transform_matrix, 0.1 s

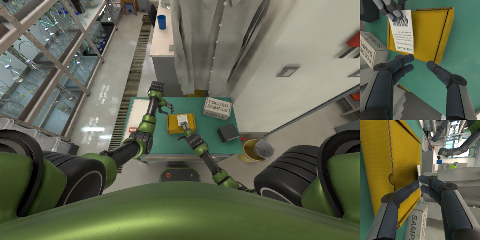R 471 -26 114, 89 31 -34, 32 12 94, 0, tips 0 -8 145, 12 6 145, -12 7 145. L 564 84 142, -11 -51 -85, -15 86 -49, 26, tips 0 22 145, 12 -20 146, -12 -21 146. Base. Head 0 63. Camera 97 0 931, 45 0 -89, 0 -100 0
right matrix: -0.334 0.318 0.887 0.471 0.943 0.117 0.312 -0.026 -0.004 0.941 -0.339 0.114; gripper: 0.000; thumb: 0.000 -0.008 0.145; index: 0.012 0.006 0.145; middle: -0.012 0.007 0.145
left matrix: -0.982 -0.149 -0.115 0.564 -0.071 0.859 -0.507 0.084 0.175 -0.490 -0.854 0.142; gripper: 0.026; thumb: 0.000 0.022 0.145; index: 0.012 -0.020 0.146; middle: -0.012 -0.021 0.146
base: 0.000 0.000 0.000
head: 0.001 1.101

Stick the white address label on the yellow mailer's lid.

right matrix: -0.334 0.322 0.886 0.470 0.943 0.115 0.313 -0.010 -0.001 0.940 -0.342 0.110; thumb: 0.000 -0.006 0.144; index: 0.012 0.004 0.144; middle: -0.012 0.005 0.145
left matrix: -0.982 -0.149 -0.115 0.564 -0.071 0.859 -0.508 0.084 0.174 -0.490 -0.854 0.142; thumb: 0.000 0.022 0.146
head: 0.002 1.101
